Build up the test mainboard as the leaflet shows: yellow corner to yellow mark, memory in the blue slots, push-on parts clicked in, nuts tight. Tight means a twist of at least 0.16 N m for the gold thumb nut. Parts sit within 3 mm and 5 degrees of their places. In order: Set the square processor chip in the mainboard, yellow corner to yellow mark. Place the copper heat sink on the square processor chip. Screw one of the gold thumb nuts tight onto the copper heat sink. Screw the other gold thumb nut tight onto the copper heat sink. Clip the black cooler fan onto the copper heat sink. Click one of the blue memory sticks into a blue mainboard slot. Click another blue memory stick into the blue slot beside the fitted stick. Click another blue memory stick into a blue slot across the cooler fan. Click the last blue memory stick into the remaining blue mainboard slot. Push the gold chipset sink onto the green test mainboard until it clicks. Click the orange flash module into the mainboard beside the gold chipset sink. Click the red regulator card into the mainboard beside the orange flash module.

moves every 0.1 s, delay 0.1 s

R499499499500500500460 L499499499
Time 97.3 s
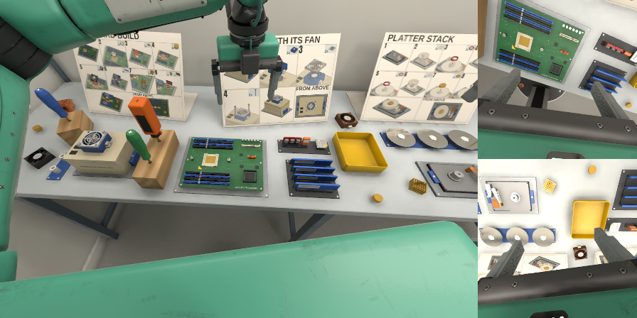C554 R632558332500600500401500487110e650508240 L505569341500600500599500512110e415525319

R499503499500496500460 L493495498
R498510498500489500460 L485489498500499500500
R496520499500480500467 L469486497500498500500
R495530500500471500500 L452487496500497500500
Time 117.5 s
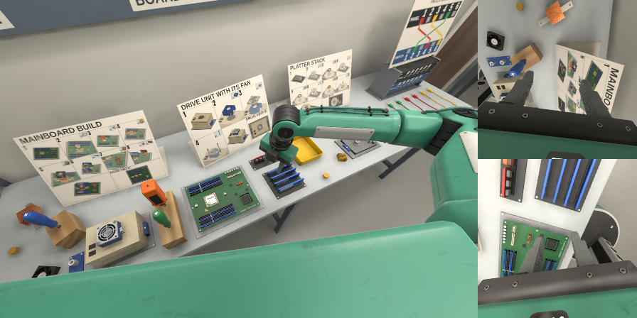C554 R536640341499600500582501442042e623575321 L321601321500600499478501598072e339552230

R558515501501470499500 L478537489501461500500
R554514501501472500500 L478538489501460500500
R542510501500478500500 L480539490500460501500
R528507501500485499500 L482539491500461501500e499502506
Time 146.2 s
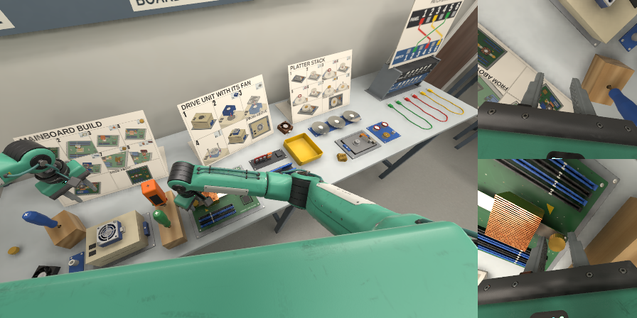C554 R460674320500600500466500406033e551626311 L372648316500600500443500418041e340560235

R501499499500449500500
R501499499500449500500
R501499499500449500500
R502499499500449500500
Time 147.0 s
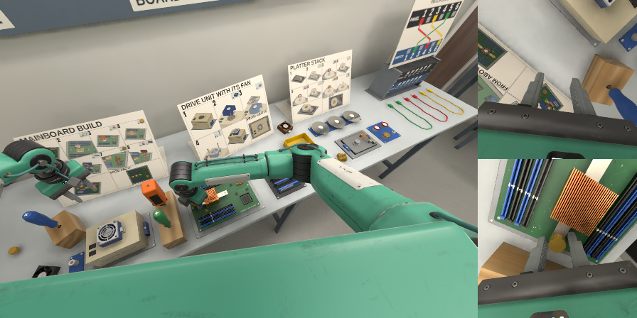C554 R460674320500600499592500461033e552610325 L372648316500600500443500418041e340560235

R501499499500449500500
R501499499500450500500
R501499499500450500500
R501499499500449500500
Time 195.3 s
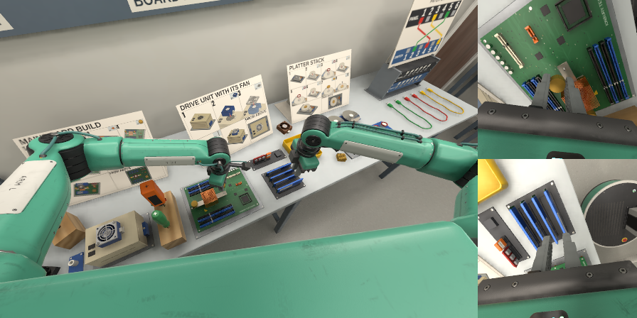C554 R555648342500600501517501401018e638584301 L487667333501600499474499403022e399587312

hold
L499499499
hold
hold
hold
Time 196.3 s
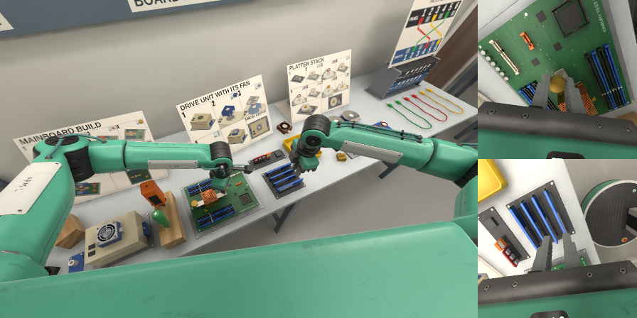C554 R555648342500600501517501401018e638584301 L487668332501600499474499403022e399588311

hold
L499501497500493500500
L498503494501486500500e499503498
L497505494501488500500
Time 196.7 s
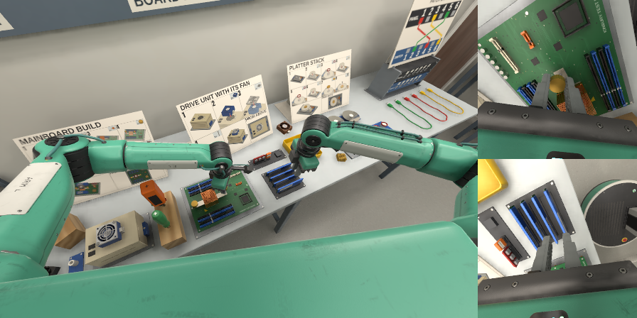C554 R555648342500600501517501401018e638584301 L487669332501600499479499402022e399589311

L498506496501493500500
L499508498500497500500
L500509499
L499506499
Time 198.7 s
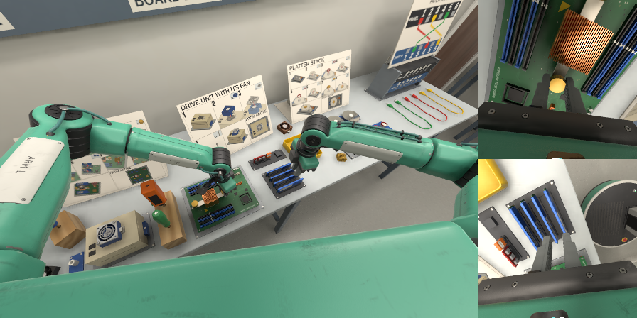C554 R555648342500600501517501401018e638584301 L486673331501600499446501584022e406572319

L503501499500556499500
L503501499501556499500e508489504
L503500499501557499500
L503500499500557500500
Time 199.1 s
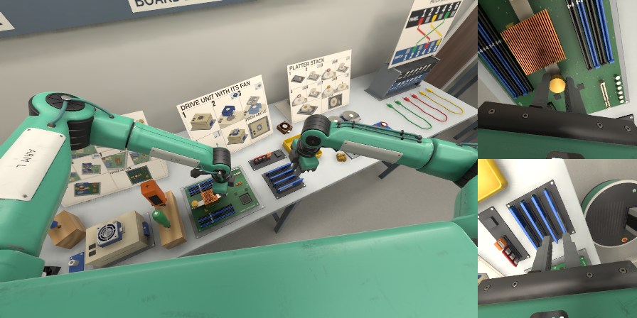C554 R555648342500600501517501401018e638584301 L486673331501600500536500593022e410566321

L503500499500556499500
L503500499500556499500e511490504
L503500499501556499500
L503500498501556499500
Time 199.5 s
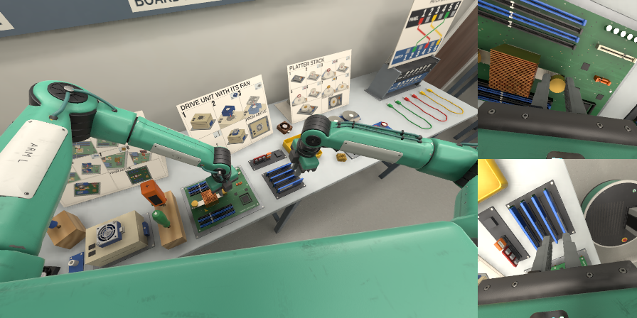C554 R555647342500600501517501401018e638584301 L486673331500600500589500546022e412562322

L503500498500556500500e501504500
L503500498500556499500
L503500498500556499500
L503500498501557499500
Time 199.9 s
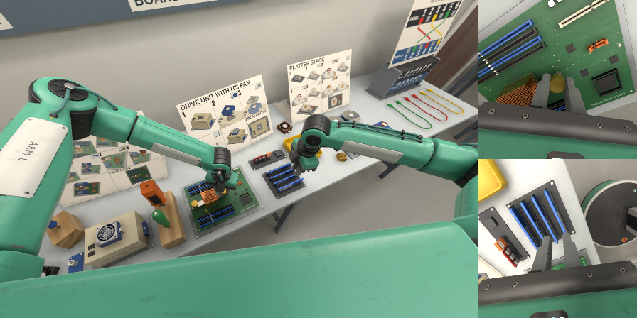C554 R555647342500600501517501401018e638584301 L486673331500600500594499467022e413560322

L503500498501557499500
L503500498500552500500
L502500499500533500500
hold
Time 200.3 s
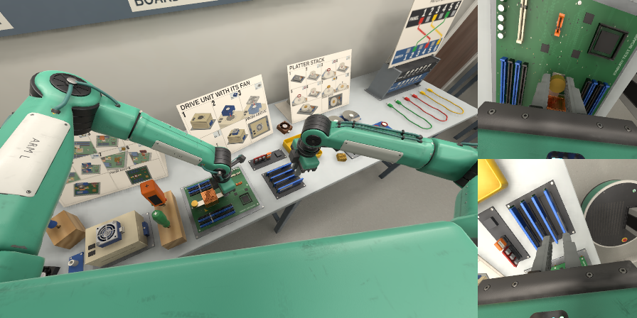C554 R555647342500600501517501401018e638584301 L486673330500600499545499411022e415558323

L502500499500503499500
hold
hold
L500499499500500500500
hold
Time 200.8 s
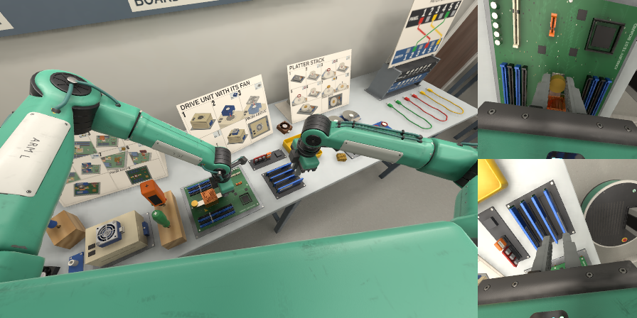C554 R555647342500600501517501401018e638584301 L486673331500600499540499409022e416557323

hold
hold
L499499499
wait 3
L499499499500496500511
L501500499500478499500
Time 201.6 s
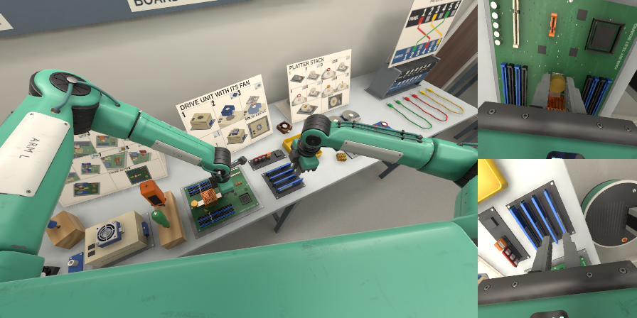C554 R555647342500600501517501401018e638584301 L485673330500600500541499409022e415557323

L502500499500458499500
L500500498500448499500
L499499499500446500500
L499499498499446500500e495510498
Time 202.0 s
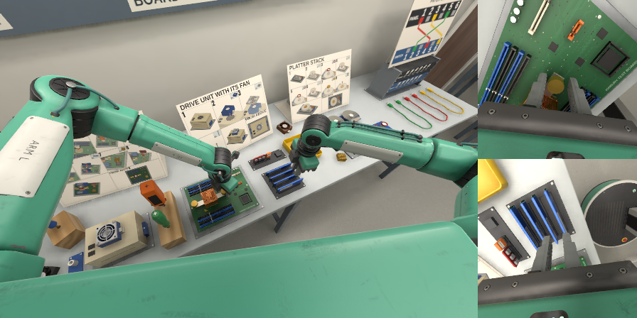C554 R555647342500600501517501401018e638584301 L486673330501600500586499450033e412561322

L499500499500446500500
L499500499500446500500
L499499499500446499500
L499499499500446499500e494509497
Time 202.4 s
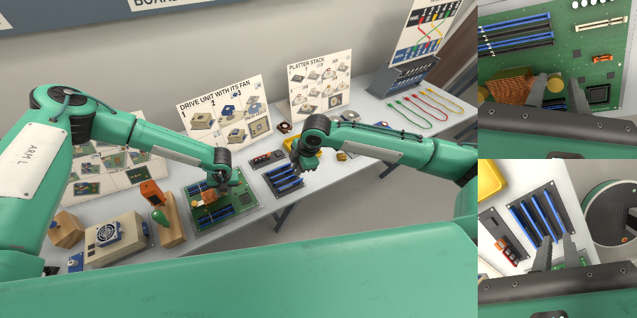C554 R555647342500600501517501401018e638584301 L486673330501600500598499518033e410564321

L499500498500446500500
L499500499500447500500
L499499499500447500500
L499499499500446500500
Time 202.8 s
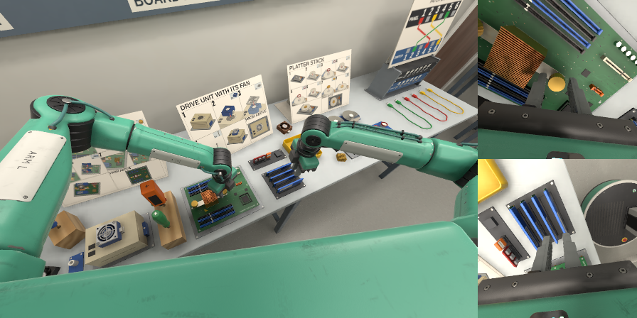C554 R555648342500600501517501401018e638584301 L486673331501600500547500588033e407570319

L499499499500446500500e494512496
L499500498500446499500
L499499499500446499500
L499499499500446500500e495513495
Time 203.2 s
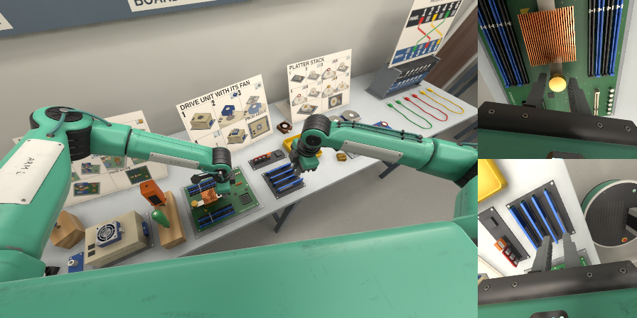C554 R555647342500600501517501401018e638584301 L486673330501600500478501598033e404574318

L499500499500446500500
L499500498500447500500
L499500499500446500500e496515494
L499499499500446500500
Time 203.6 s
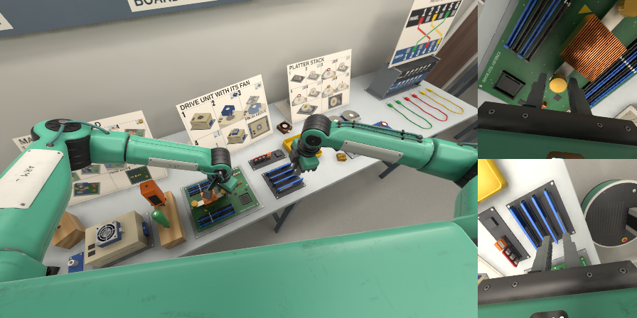C554 R555647342500600501517501401018e638584301 L486673330501600500414501552033e402581315

L499499499500446500500
L499500498500446500500e497516493
L499500498500446500500
L499499499500446500500
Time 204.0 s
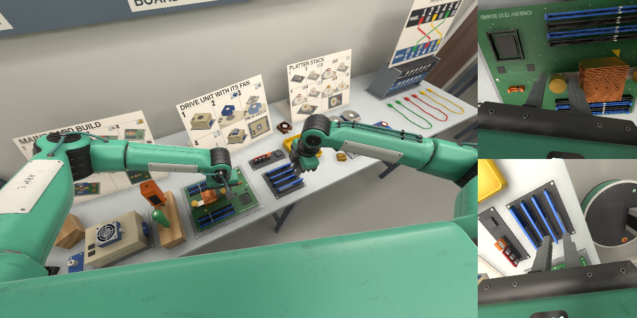C554 R555647342500600501517501401018e638584301 L486673330501600500404501474033e400587312

L499500499500447500500e498515493
L499500499500446500500
L499499499500450500500
L499499498500469500500
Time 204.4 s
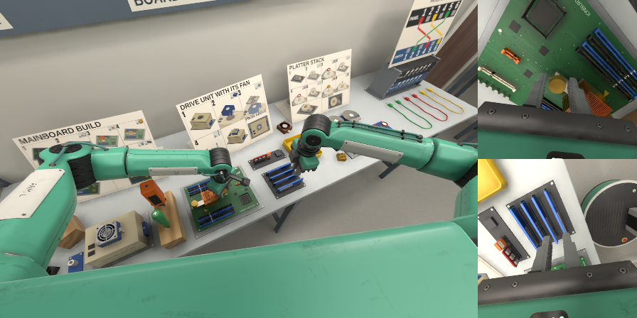C554 R555647342500600501517501401018e638584301 L486673331501600500453501412033e398594309

L499499498500489500500
L499499499500498500500
hold
L500500500500504500467
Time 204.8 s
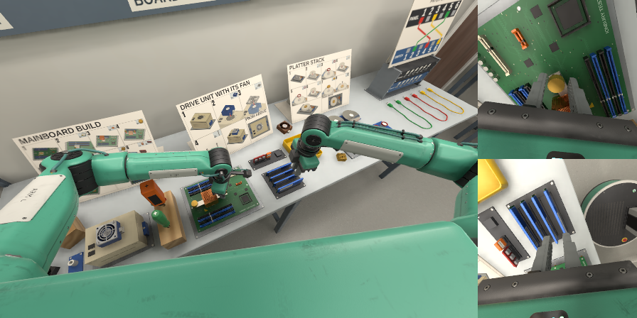C554 R555647342500600501517501401018e638584301 L486673330501600500479500402033e398597307

L500499499500523500500
L500499499500543500500e502484509
L500499498500552500500
L500498498500553499500
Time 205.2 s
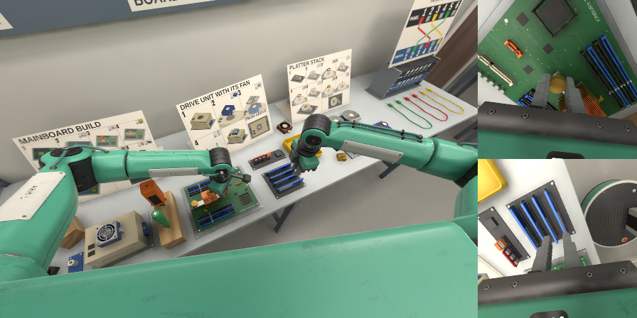C554 R555647342500600501517501401018e638584301 L486673331501600500448500414023e399594309

L500498499500554499500e504482509
L500498499501554500500
L500498499501553500500
L500498499501553499500
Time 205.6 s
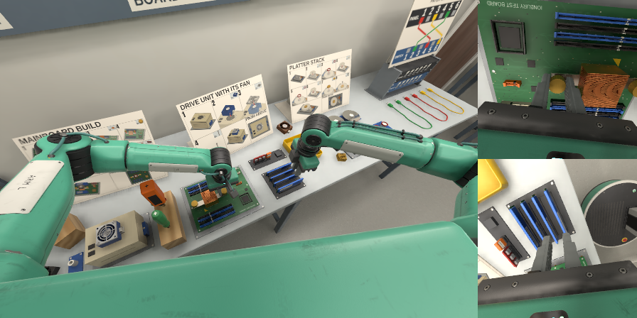C554 R555647342500600501517501401018e638584301 L486673330501600500403501477022e400586313

L500498499500554499500e506485507
L501498499500554499500
L501498499500554499500
L501498499500553499500e508485507
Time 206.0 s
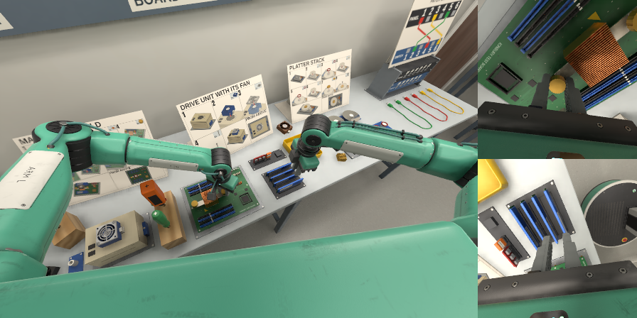C554 R555647342500600501517501401018e638584301 L486673330501600500416501554022e402580315

L501498499500553499500
L501498499501554499500
L501498499501554499500
L502497499500554499500
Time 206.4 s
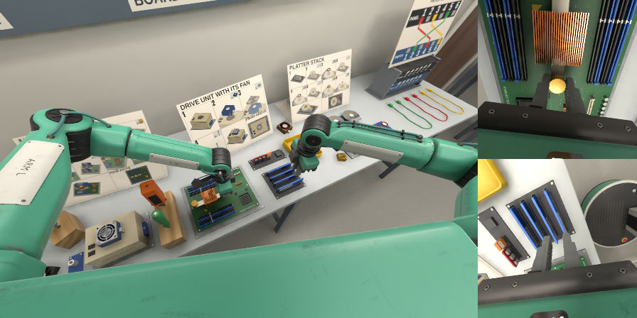C554 R555647342500600501517501401018e638584301 L486673330501600500481500598022e405574318

L502497499500554500500e508487505
L502497499501554500500
L502497499501553499500e507487504
L502497499500553499500
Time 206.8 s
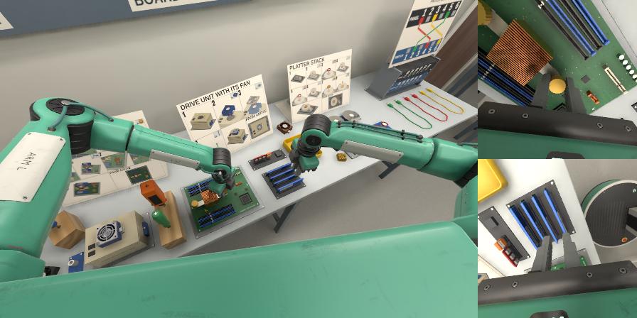C554 R555647341500600501517501401018e638584301 L486673330501600500558500582022e408569320

L502497499501554499500
L502497499501554499500
L502497499501554500500e510488504
L502497499501554500500
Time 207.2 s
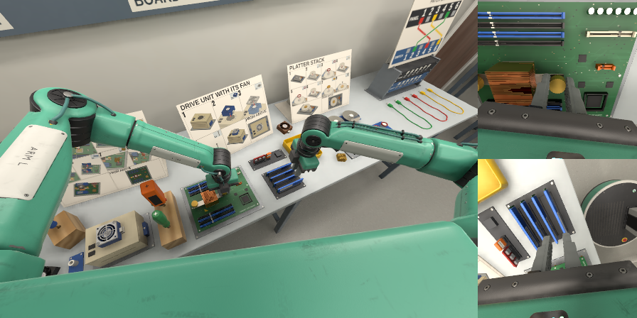C554 R555648341500600501517501401018e638584301 L486674330501600500599499516022e410564321

L503497499501554500500
L503497499501554500500
L503497499501553500500
L503497499501550500500
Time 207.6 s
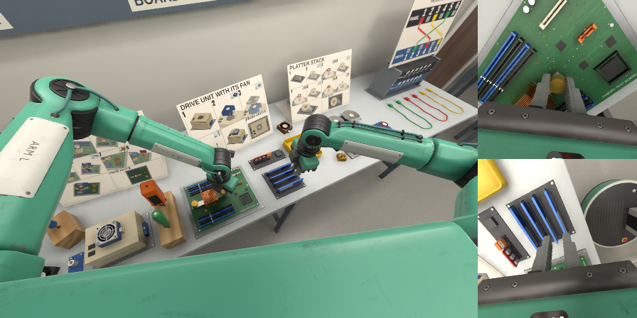C554 R555647341500600501517501401018e638584301 L486673330501600499580499440022e414560322

L503497499501532500500
hold
hold
L503497499501500499500
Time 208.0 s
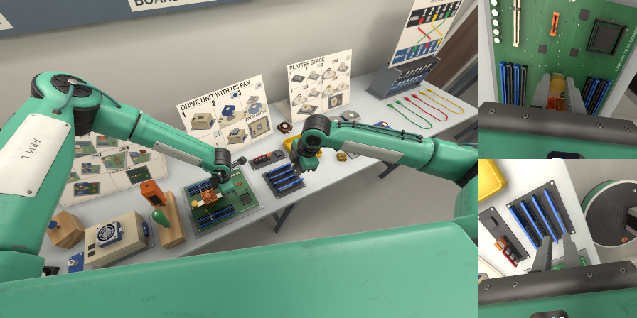C554 R555647341500600501517501401018e638584301 L486673330500600499543499410022e415558323

hold
L500499499500500500500
hold
hold
hold
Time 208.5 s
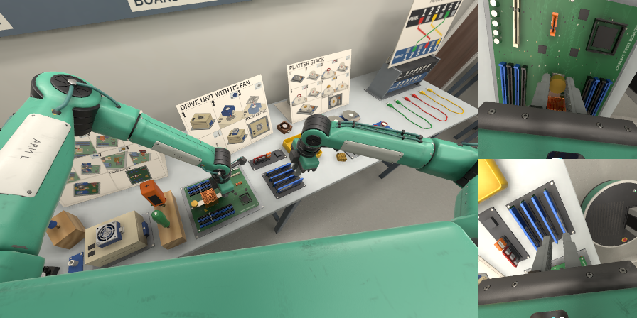C554 R555647342500600501517501401018e638584301 L485674330500600499542499409022e415558323

L499499499500500500500
hold
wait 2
L499499499500496500510
L501498499500477499500
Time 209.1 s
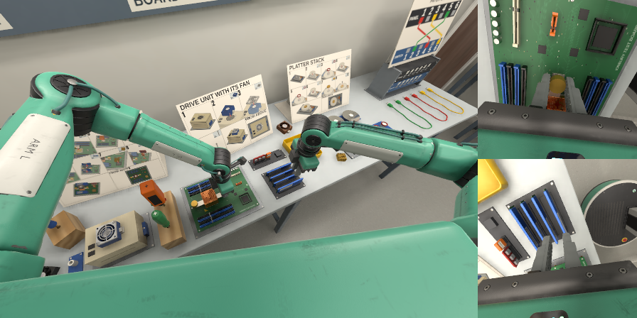C554 R555647342500600501517501401018e638584301 L485673330500600499542499409022e415558323

L502497499500457499500
L501498499500447500500
L500499499500446500500
L499500498500446500500e495509498
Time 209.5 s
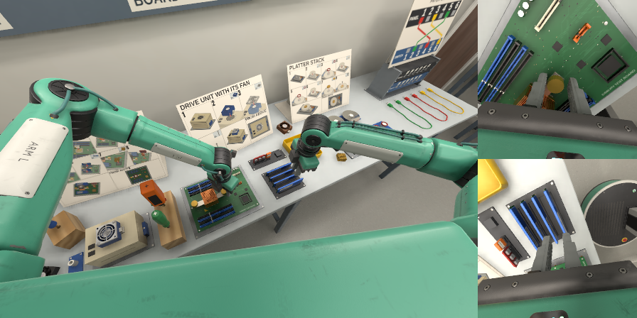C554 R555647342500600501517501401018e638584301 L486673330501600500592499461032e412562322

L499499499500446500500
L499499499500447500500
L499500499500447499500
L499499499500446499500e494510497
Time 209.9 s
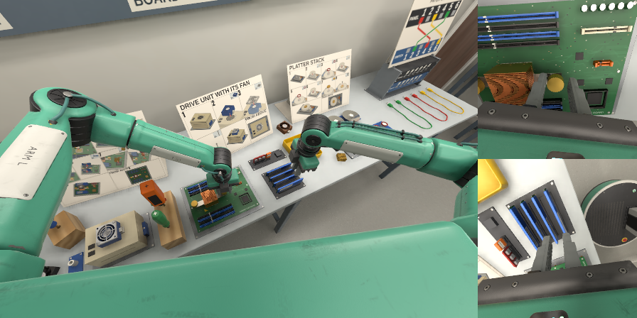C554 R555647342500600501517501401018e638584301 L486673330501600500596499529032e410565321

L499499498500446500500
L499499499500447500500
L499500499500446500500
L499500499500446500500
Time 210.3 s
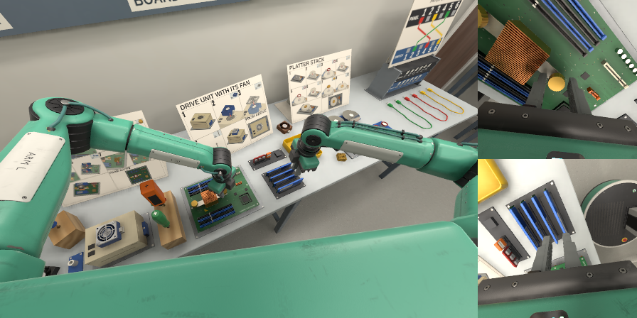C554 R555647342500600501517501401018e638584301 L486673330501600500545500589032e407569320

L499499499500447499500e495511496
L498499498500447499500
L499499499500446500500
L499500498500446500500
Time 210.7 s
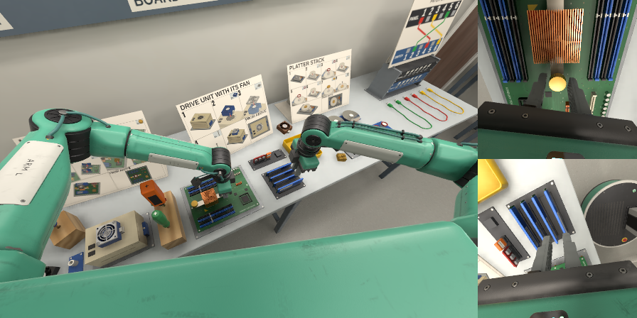C554 R555647342500600501517501401018e638584301 L486673330501600500467501594032e404575318

L499499499500446500500
L499500499500447500500e497514495
L499500499500447500500
L499499499500446500500
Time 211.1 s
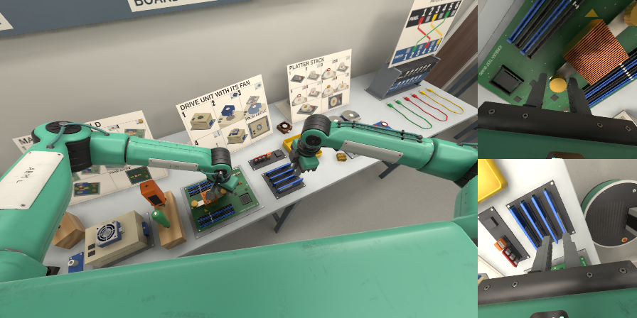C554 R555647342500600501517501401018e638584301 L486673330501600500409501542032e402581315

L499499498500446500500
L499500498500447500500e497515493
L499500499500447500500
L499499499500446500500
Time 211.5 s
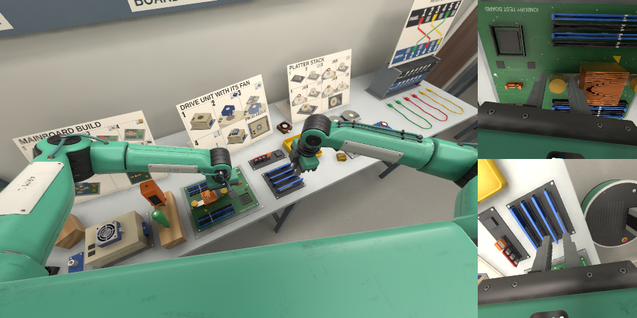C554 R555647342500600501517501401018e638584301 L486673330501600500407501464032e400588312

L499499499500446500500
L499500498500447500500e498515492
L499500499500450500500
L499499499500469500500
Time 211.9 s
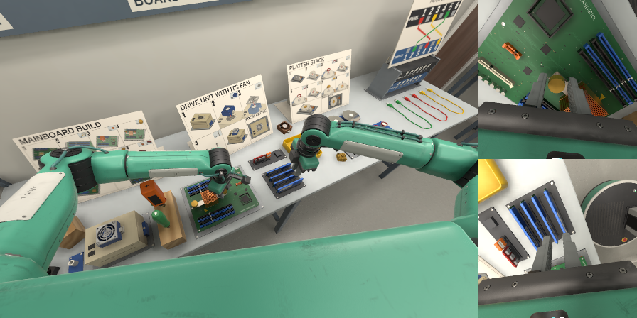C554 R555647342500600501517501401018e638584301 L486673330501600500461500408032e398595308

L499500499500489500500
hold
L500499499500500500500
L499499498
L499499498500504500467
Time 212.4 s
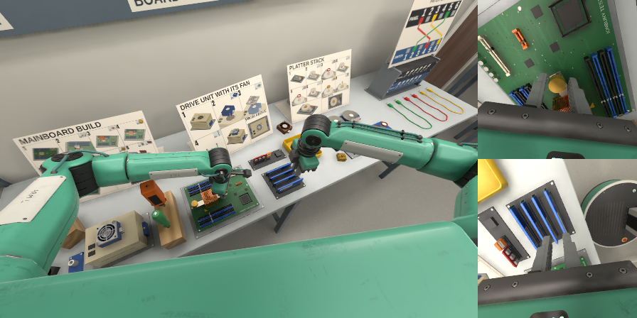C554 R555647342500600501517501401018e638584301 L486673331501600500479500402032e398598306

L499499499500523500500
L500499498500543500500
L500499498500552500500e502482510
L500499498500553500500
